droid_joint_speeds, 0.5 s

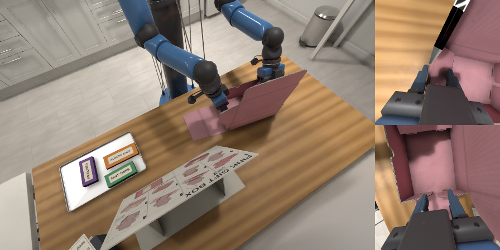R joints -13 8 91 17 -88 -68, 503 -49 86, 12 32 -94, 99 -14 8, 48. L joints -2 0 96 7 -67 -7, 544 172 73, 49 -13 -86, -17 -98 5, 45. Torso joints 785. Base. Camera 812 -344 692, -45 19 -87, 49 87 -6

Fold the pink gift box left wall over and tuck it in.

[0.00, -0.01, 0.01, 0.00, 0.00, 0.00, 0.48, 0.00, -0.01, 0.01, 0.00, 0.00, 0.00, 0.52, 0.000, 0.001, 0.000, 0.000]
